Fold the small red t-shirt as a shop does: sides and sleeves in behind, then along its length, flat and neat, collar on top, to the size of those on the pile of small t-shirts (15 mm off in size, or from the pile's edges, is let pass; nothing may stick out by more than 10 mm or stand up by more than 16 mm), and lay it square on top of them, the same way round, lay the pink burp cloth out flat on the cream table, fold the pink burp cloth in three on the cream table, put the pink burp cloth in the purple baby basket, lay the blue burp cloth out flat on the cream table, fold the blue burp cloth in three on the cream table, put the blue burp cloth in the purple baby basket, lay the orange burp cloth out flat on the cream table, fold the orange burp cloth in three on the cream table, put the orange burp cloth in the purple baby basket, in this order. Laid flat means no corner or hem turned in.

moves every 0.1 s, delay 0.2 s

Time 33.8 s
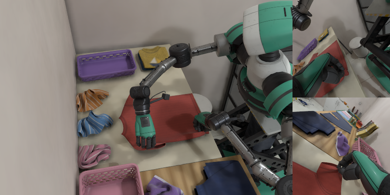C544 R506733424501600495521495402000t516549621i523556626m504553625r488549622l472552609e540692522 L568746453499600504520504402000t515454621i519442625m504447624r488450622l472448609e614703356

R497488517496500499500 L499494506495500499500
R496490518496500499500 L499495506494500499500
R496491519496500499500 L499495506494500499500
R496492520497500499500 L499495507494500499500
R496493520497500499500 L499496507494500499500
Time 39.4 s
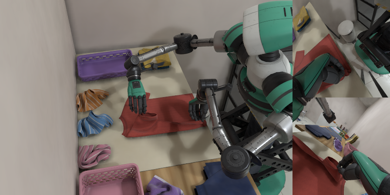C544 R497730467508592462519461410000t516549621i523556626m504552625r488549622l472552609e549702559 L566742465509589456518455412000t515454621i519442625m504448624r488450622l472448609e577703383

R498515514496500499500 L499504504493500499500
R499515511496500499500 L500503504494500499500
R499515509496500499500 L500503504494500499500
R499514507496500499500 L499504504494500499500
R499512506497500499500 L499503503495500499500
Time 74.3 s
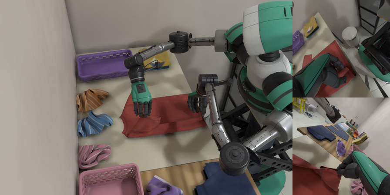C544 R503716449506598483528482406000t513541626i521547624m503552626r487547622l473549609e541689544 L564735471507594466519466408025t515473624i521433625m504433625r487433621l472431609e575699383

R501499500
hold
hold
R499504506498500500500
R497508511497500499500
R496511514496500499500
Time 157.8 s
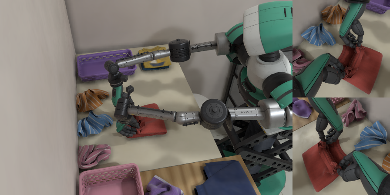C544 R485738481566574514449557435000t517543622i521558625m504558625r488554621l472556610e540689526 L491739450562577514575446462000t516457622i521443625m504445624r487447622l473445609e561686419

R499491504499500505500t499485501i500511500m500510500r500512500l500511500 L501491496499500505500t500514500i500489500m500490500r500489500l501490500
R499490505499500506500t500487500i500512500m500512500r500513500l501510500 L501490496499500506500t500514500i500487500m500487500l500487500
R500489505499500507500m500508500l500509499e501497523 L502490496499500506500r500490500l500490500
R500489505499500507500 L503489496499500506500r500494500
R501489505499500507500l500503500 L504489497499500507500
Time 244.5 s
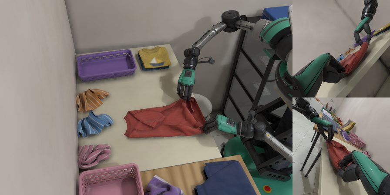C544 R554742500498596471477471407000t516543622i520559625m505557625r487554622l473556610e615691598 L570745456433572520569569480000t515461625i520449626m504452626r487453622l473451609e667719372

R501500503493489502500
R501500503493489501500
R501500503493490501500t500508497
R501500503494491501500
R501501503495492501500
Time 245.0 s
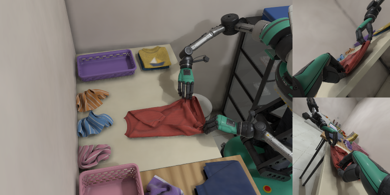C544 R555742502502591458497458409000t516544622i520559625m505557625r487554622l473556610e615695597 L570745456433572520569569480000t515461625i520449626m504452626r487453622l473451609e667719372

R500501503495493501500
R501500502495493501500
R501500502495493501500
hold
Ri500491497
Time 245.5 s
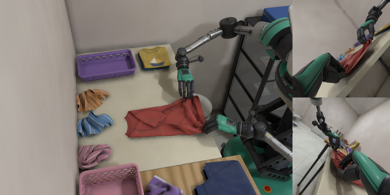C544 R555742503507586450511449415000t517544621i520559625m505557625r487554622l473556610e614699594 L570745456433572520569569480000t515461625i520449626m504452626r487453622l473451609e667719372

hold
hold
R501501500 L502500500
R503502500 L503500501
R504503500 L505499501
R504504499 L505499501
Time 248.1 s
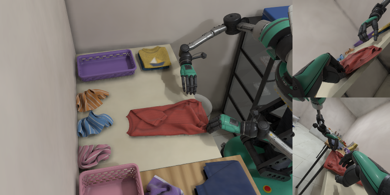C544 R559739510504584446506445416035t515522625i521572626m504572626r487572622l472574610e620696600 L574745457433572520569569480000t515461625i520449626m504452626r487453622l473451609e670719371

R506485511497512500500l500502499
R505487509498509500500
R503492505499505500500
hold
hold
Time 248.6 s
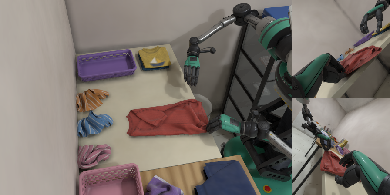C544 R561732517492581442489442420039t515520625i521574626m504574626r487575622l472577609e632686608 L574745457433572520569569480000t515461625i520449626m504452626r487453622l473451609e670719371

hold
L500499500
L499498500t501484494i500509497m500504497r500499500l499499500
L498497501t500496498i501499499m500495499r500493500l498493500
L497496501t500497499m500496499r500494500l499493500
L497496501t500504499i500494499m501490499r501493500l500492500
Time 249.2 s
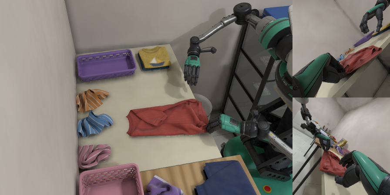C544 R562732517492581442488441420039t515520625i521574626m504574626r487575622l472577609e633685608 L574745457433572520569569480000t515461625i521448626m504452626r487453622l473451609e669719371

R501499499500501500500t500498500i500501500m500501500r500501500l500501500 L498497501t501499499i500495499m500496500r500497500l501497500
R500499494502504499500 L503499500t501505499i500490497m500493500r500493500l501494500
R500498489504507498500i500502500m500502500r500502500l500502500 L510500499t500510500i500488499m500491500r500493499l501492500
R500498487505509498500t501498500 L517499497t500511500i500489500m500490500r500488500l500492500
R500498486505510498500i500502500m500502500r500502500 L520498495t500503500i500498501m500497500r500495500l500496500
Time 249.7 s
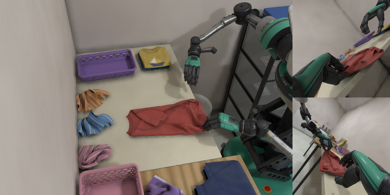C544 R561732516491582443486442419041t514519624i521575626m504575626r487575622l472577609e633685608 L573744457433572520569569480005t515463624i521443625m504443625r488444622l472442609e668719371

R499498485506510497500t500498500i500502500r500502500l501502500 L514494489499503498500t500505500i500497501m500495500r500493500l500493500
R499498485506510497500t500498500m500502500 L506491484498507497500
R498499484506511497500t500498500i500502500m500502500r500502500l500502500 L502487480498510496500t500507500i500494500m500493500r500493500l500492500
R498499483507512497500t500498500 L502486478498511495500t500503500i500498500m500498500r500497500l500497500
R498498482507513497500t500498500i500502500m500502500r500503500l500502500 L502485479498510495500t500505500i500495500m500495500r500495500l500495500
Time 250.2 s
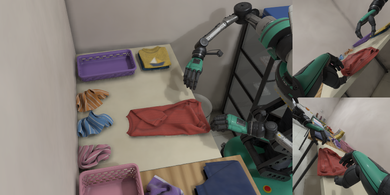C544 R561731509486588454470452418046t515516625i521577626m504577626r487578622l473580609e633684608 L580742453436574521569568475027t515474624i521432625m504432625r488432621l473430610e675712366

R498498481507513497500r500501500 L502487482499508496500
R497499481507514497500t500497500i500503500m500503500r500503500l500503500e481505491 L502492489499505498500
R496499480507515497500t500498500i500502500m500501500r500501500l500501500 L501497496500502499500
R496498479508516496500t500497500i500503500m500503500r500503500l500503500
R496498478508516496500
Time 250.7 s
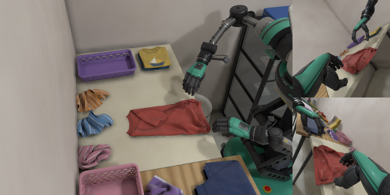C544 R560731499483593468450464421051t515514625i521580626m504580626r487581622l473583609e626687605 L582736444445579529569562463039t515480624i521426625m504426625r488426621l473423610e680694360

R496499477506516495500t500498500i500502500
R495502475505515494500 L500500500
R495504474504515494500
R495505473504515493500
R496507474504514493500
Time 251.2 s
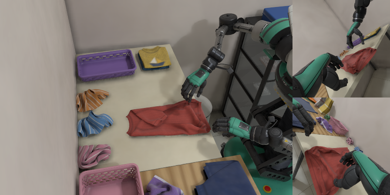C544 R559731488485598485427479435057t515511625i521583626m504583626r487583621l472586609e610694593 L582735444446579529569562463040t515480624i521426625m504425625r488425621l473423610e680694359

R496508475504513494500
R497509479504513494500
R498509483504512494500
R498510488504512495500
R498511492503511496500
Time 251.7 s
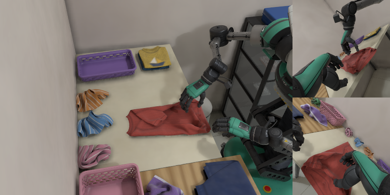C544 R557735475495600495411493455058t515510625i521583626m504583626r487583621l472586609e596700573 L582736444446579529569562463040t515480624i521426625m504425625r488425621l473423610e680694359

R499512496502507497500
R500514499501503498500
R501517500501501499500
R500519500
R500514500
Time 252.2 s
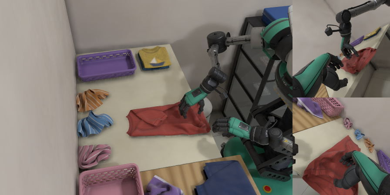C544 R556741471501600500405502469058t515510625i521583626m504583626r487583621l472586609e593703564 L582736444446579529569562463040t515480624i521426625m504425625r488425621l473423610e680694359

hold
hold
hold
hold
R500500500499500502500
R501501500499500503500
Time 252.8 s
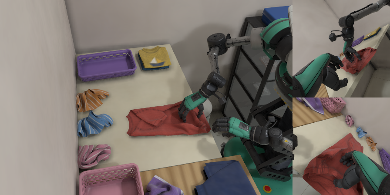C544 R556747471502600501405502469058t515510625i521583626m504583626r487583621l472586609e594705564 L582736444446579529569562463040t515480624i521426625m504425625r488425621l473423610e680694359

R501502501499500503500
R501501500499500503500
R500501500
Re500497501
hold
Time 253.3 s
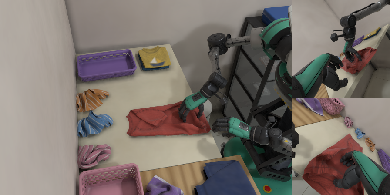C544 R556747471497600499405497469058t515510625i521583626m504583626r487583621l472586609e595706565 L582736444446579529569562463040t515480624i521426625m504425625r488425621l473423610e680694359

hold
hold
R500501500
hold
hold
R500501500
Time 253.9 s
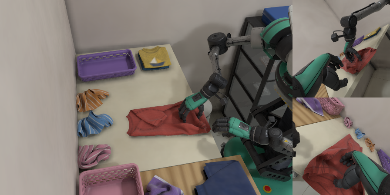C544 R556748471497600499405497469058t515510624i521583626m504583626r487583621l472586609e595705565 L582736444446579529569562463040t515480624i521426625m504425625r488425621l473423610e680694360

R500502500
hold
Rt501500500
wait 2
R502501501t501497500i500503500m500503500r500503500l501500501
R503501501m500504500l500503500
R503502501t501494500i500504500m500505500r500505500l500505500
R503502501i500502500m500502500r500502500l500503500
R504501501t500491500i500505500m500504500r500505500l500504499
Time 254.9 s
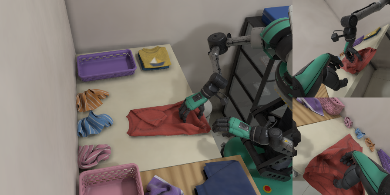C544 R557748471497600499405497469062t515509624i521586626m504586626r487586622l473588609e595705565 L582736444446579529569562463040t515480624i521426625m504425625r488425621l473423610e680694360

R504501501i500502500m500502500r500502500l500501500
R503502502t500489499i500505500m500506500r500505500l500504498
R503501502m500504500l500503499
R503501501t500491499i500505500m500507500r500505500l500505498
R503501501m500506499l500503499
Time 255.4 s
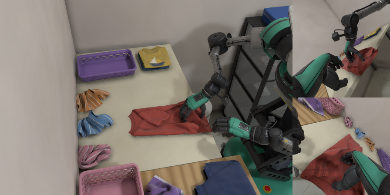C544 R558748472497600499405497469077t515500624i521591626m504591626r487592622l473593608e595706566 L582736444446579529569562463040t515480624i521426625m504425625r488425621l473423610e680694360

hold
Rt500499500
Rt500502501r500499500l500499501
Rt500509501i500498500m500497500r500495500l500496502
Rt500513502i500496501m500495501
Rt500517502i500494501m500495501
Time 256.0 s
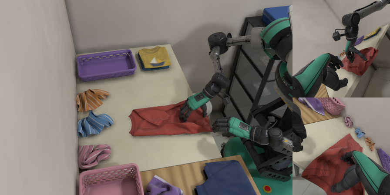C544 R559748472497600499405497469087t515494624i521595626m504597625r487595622l472596607e595706566 L582736444446579529569562463040t515480624i521426625m504425625r488425621l473423610e680694360

Rt500513501m500496500r500498500l500498501
Rt500506500i500499500m500499500
Rt501501500i500501499r500498500l500498501
Rt501499499m500499500r500497500l500498501
Rt501498499
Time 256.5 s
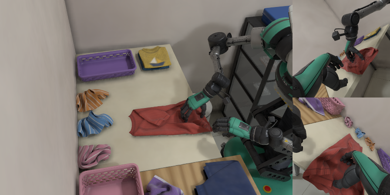C544 R559748472498600499405497469069t515506625i521590627m504592625r487590622l472591608e595706566 L582736444446579529569562463040t515480624i521426625m504425625r488425621l473423610e680694360

Rr500498500l500498500
Rt501500500i500499500m500498500r500497500l500497500
R500496500i500498500m500497500r500497500l500497500
R500486500l500500499
R500479500500499501500t500499500m500499500l499503499
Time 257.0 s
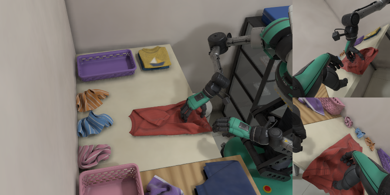C544 R559748472497600499405497469070t515505624i521590626m504590625r487586622l473585610e595706566 L582736444446579529569562463040t515480624i521426625m504425625r488425621l473423610e680694360

R501480500499497501500t500497500i500502500m500502500r500504500l499506498
R500483501499494502500t500496500i500503500m500504500r500507500l499508498
R500486503498491502500i500504500m500504500r500508500l500508498
R500487506498489503500t499500500i500501500m500501500r500503500l499507498
R500487509497487503500t500501500i500499500m500499500e508489522
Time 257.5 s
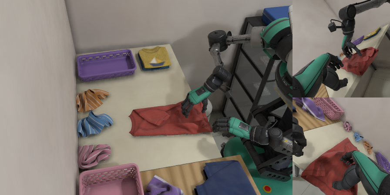C544 R559739472495600498407495463074t515502625i521591626m504591625r487590622l473587610e595703568 L582735444446579529569562463040t515480624i521426625m504425625r488425621l473423610e680694360

R500487512497486503500t500503500i500497500m500497500r500497500l499501500
R500488515497485503500t500504500i500499500m500499500r500498500
R500489518497485503500t500501500m500498500l500498501
R499490521497484502500m500499500r500497500l501498501
R499490523497484502500t500505500i500497500m500498500r500495500l501496501
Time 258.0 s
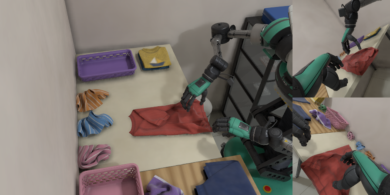C544 R559733478491599491420488442070t515505625i521590626m504590625r487590622l472591609e600698579 L582736444446579529569562463040t515480624i521426625m504425625r488425621l473423610e680694360

R499491524497484503500t500501500i500500499r500499500l500499500
R500492524497483503500t500504500i500496500m500495500r500495500l500496500
R500494525497483503500t500504500i500495500m500495500
R499495525497483503500i500494500m500495500r500495500l500495500
R500497523497483503500t500504500i500495500m500495500r500497500
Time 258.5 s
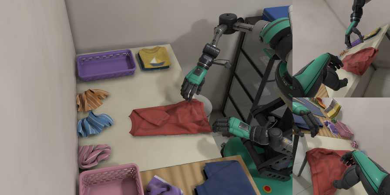C544 R558728490490598483441480422064t515508625i521588625m504586625r487585622l473586609e611692594 L582736444446579529569562463040t515480624i521426625m504425625r488425621l473423610e680694360

R500498521497484503500t500504500i500495500m500495500r500497500l500497500
R500499519496484502500t500504500i500495500m500496500
R499500517496485501500t500504500i500496500m500497500r500497500l500498500
R499501516496485501500t500502500i500499500m500499500
R500502515496486500500t500507499i500496500m500498500r500497500l500498500
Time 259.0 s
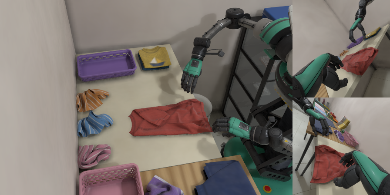C544 R558727501491596474467473410050t515514625i521579625m504579625r487580622l473581609e620688602 L582736444446579529569562463040t515480624i521426625m504425625r488425621l473423610e680694360

R500502514496487500500t499500500i500499500m501500500
R500502514496488501500t500505500i500497500m500498500r500498500l500498500
R500502513497488501500t500500501i500499500l500499500
R500503512497489500500t500502500i500498500m500499500r500499500l500498500
R500503512497489500500t500507499i500495500m500498500r500499500
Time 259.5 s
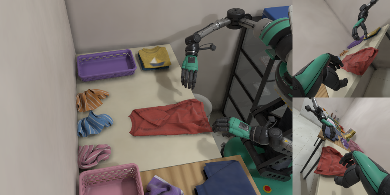C544 R557728509496594466489466407042t515519625i521576625m504577625r487576622l473579609e622689603 L582736444446579529569562463040t515480624i521426625m504425625r488425621l473423610e680694360

R500504510498491500500t500500499i500499500
R500502505
hold
hold
hold
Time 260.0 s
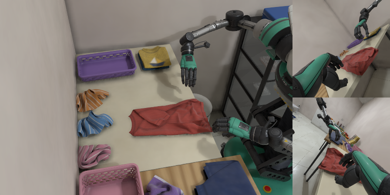C544 R557729513501593462503462407039t515520624i521574625m504575625r487575622l473577609e621692602 L581736444446579529569562463040t515480624i521426625m504425625r488425621l473423610e680694360

R500502493503497501500t500501500i500499500r500499500e493499496
R499504486506494501500t500506500i500496500m500499500l500499500
R499506482509493501500t500500501i500499500m500499500
R499508482510492501500t500504500i500497500m500498500r500499500l500498500
R500509483510490501500t500499500i500501500
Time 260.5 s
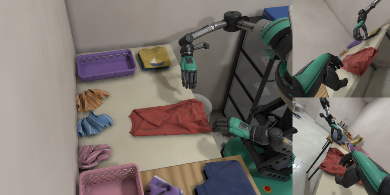C544 R557730510502595468508468406036t515522624i521572625m504574625r487574622l473577609e618692600 L582735444446579529569562463040t515480624i521426625m504425625r488425621l473423610e680694360

R501512484510490501500r500499500
R501514487510491502500
R501516490509493502500
R501517493506495501500
R501517495505496501500
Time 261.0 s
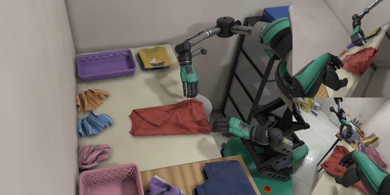C544 R557737502503599487525486404036t515521624i521572625m504572625r487573622l472575609e607695590 L582736444446579529569562463040t515480624i521426625m504425625r488425621l473423610e680694360

R501517497504496501500
R501516498503497501500
R501510499502498501500
hold
hold
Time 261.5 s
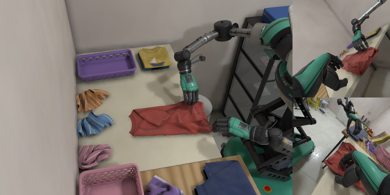C544 R558746501502600495532494405036t515521624i521572625m504572625r487573622l472575609e604698585 L582736444446579529569562463040t515480624i521426625m504425625r488425621l473423610e680694360

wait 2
R500500500
Rt500502500i500497500m500498500r500497500l500498500
Ri500498500m500499500r500494500l500494500
Rt501508499i500496499m500498500r500494500l500494500
Rt500501500i500499500m499500500r500498500l500498500
Rt500505499i500496499m500498499r500497500l500497500
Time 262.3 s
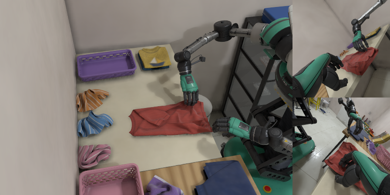C544 R558746500502600495532495406033t515523624i521570625m504571625r487569622l472571609e604698585 L582736444446579529569562463040t515480624i521426625m504425625r488425621l473423610e680694360

Rt499498500i500500501m500499500r500503500l500502500
Rt500502500i500499500r500498500l500498500
Rt500499501m500499501r500500499l500500499
Ri500498499m500500501r500497500l500497500
Rt501507498i500495499m500498499r500496500l500497500
Rt500501500i500501501m500499500r500499500l500500501
Rt500506499i500499500m500498499r500498500l500498500
Rt500509498i500497499m500497499
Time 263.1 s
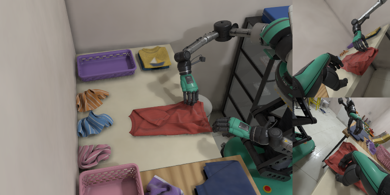C544 R558746500502600495532495406025t515527624i521566625m504569625r487565622l472567609e604698585 L582736444446579529569562463040t515480624i521426625m504425625r488425621l473423610e680694360

Rt501511497i500494498m500496499r500498500l500497500
Rt501509498i500495499r500498500
Rt501507498i500496499m500497500
Rt500506498i500496499m500497499r500498500l500498500
Rt500505498i500496499m500497499r500498500
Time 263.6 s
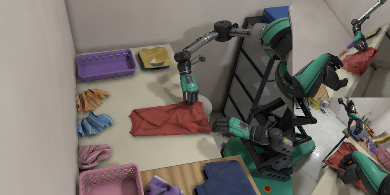C544 R558746500502600495532495406009t516539621i521561624m504565624r487562621l472564610e604698585 L582736444446579529569562463040t515480624i521426625m504425625r488425621l473423610e680694360

Ri500497500m500497500r500498500l500498500
hold
Rt500503499i499497499m500498500r500498500l501498500
Rt500504499i499496499m500498500r500498500
Rl500498500
Rt501505499
R500499500i500495499m500498500r500498500l500498500
